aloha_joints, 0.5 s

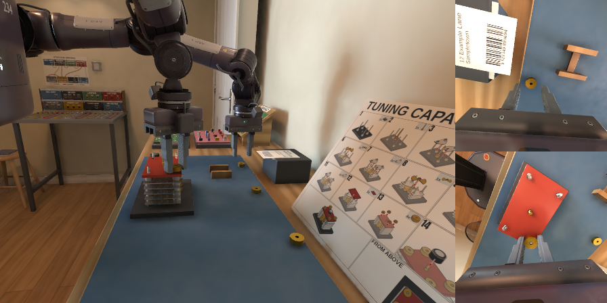R joints 113 22 -112 109 -70 15 59, 425 -55 965, 0 1 -100, 89 46 0, 24. L joints 97 6 -131 38 -68 35 37, 660 175 911, 0 -1 -100, -100 0 0, 40. Torso joints 731. Base. Camera 380 -562 1148, 29 91 -29, 96 -29 4
[1.697, 0.100, -2.279, 0.665, -1.192, 0.617, 0.644, 0.36, 1.964, 0.383, -1.954, 1.910, -1.228, 0.262, 1.024, 0.22, 0.731, 0.000, 0.000, 0.000]

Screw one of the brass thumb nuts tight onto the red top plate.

[1.695, 0.099, -2.279, 0.664, -1.190, 0.617, 0.644, 0.36, 1.965, 0.382, -1.960, 1.910, -1.225, 0.257, 2.195, 0.00, 0.732, 0.000, 0.000, 0.000]
